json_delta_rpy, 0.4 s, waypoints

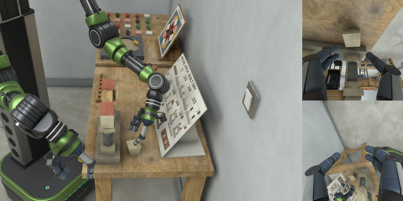R 692 -351 1017, 22 3 -97, -90 -39 -22, 61, tips 0 -39 145, 12 38 146, -12 38 146. L 632 15 859, -29 -32 -90, 69 -72 3, 65, tips 0 42 145, 12 -40 146, -12 -40 147. Base. Camera 1170 -734 1772, -42 66 -62, 81 58 7

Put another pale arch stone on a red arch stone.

{"right": {"position": {"x": 0.0, "y": 0.0, "z": -0.1}, "thumb": {"thumb_x": 0.0, "thumb_y": -0.3, "thumb_z": 0.0}, "index": {"index_x": 0.0, "index_y": 0.4, "index_z": 0.0}, "middle": {"middle_x": 0.0, "middle_y": 0.4, "middle_z": 0.0}}, "left": {"position": {"x": -1.9, "y": 1.5, "z": -21.3}, "rotation": {"roll": -0.3, "pitch": 3.1, "yaw": 9.9}, "thumb": {"thumb_x": 0.0, "thumb_y": 0.2, "thumb_z": 0.0}, "index": {"index_x": 0.0, "index_y": -0.3, "index_z": 0.0}, "middle": {"middle_x": 0.0, "middle_y": -0.3, "middle_z": 0.0}}, "base": {"forward": -0.1, "left": 0.0, "turn_left": 0.0}}
